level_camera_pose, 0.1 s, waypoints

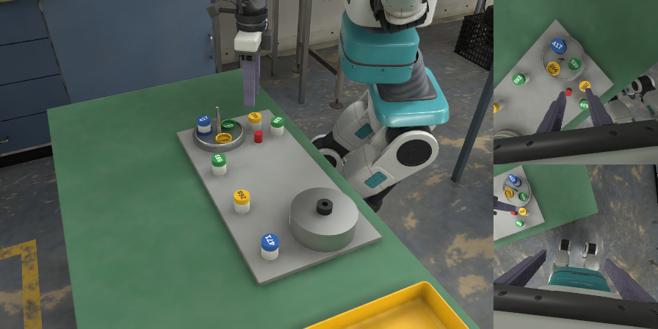R 120 339 1193, 0 100 0, 7 0 100, 128. L 3 540 916, 0 100 0, 20 0 98, 43. Camera 664, -1 63 77, 100 2 0
R530585548500600500507500600128 L501635479500600500520500598043

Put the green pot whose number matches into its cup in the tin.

L516642479500600500500500600043
